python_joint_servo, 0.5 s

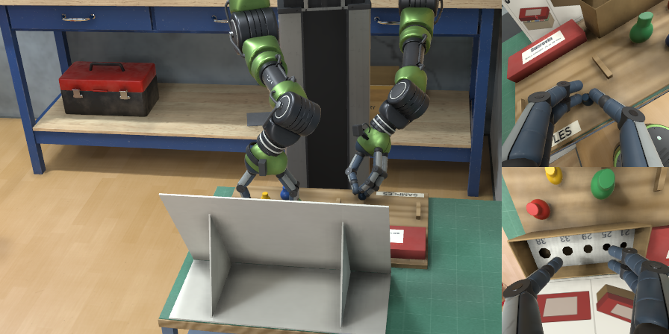R joints -15 19 68 -36 -103 -68, 555 -159 88, 1 1 -100, 18 98 1, 67, tips 0 -43 145, 12 41 146, -12 41 146. L joints -12 -19 92 49 -60 16, 426 52 41, 72 -31 -62, -60 -72 -34, 9, tips 0 14 146, 12 -12 147, -12 -11 147. Torso joints 816. Base. Camera 2076 -109 1074, -86 -5 -50, -2 100 -7
right.servo_j([-0.260, 0.339, 1.183, -0.630, -1.800, -1.187])
right.gripper.move(0.067)
right.move_thumb(0.000, -0.043, 0.145)
right.move_index(0.012, 0.041, 0.146)
right.move_middle(-0.012, 0.041, 0.146)
left.servo_j([-0.213, -0.330, 1.601, 0.853, -1.041, 0.273])
left.gripper.move(0.009)
left.move_thumb(0.000, 0.014, 0.146)
left.move_index(0.012, -0.012, 0.147)
left.move_middle(-0.012, -0.011, 0.147)
torso.move(0.816)
base.move(0.000, 0.000, 0.000)

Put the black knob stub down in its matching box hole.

right.servo_j([-0.156, 0.185, 1.575, -0.360, -1.855, -1.174])
right.gripper.move(0.029)
right.move_thumb(0.000, -0.024, 0.145)
right.move_index(0.012, 0.022, 0.146)
right.move_middle(-0.012, 0.023, 0.146)
left.gripper.move(0.000)
left.move_thumb(0.000, 0.006, 0.143)
left.move_index(0.012, -0.005, 0.145)
left.move_middle(-0.012, -0.002, 0.144)
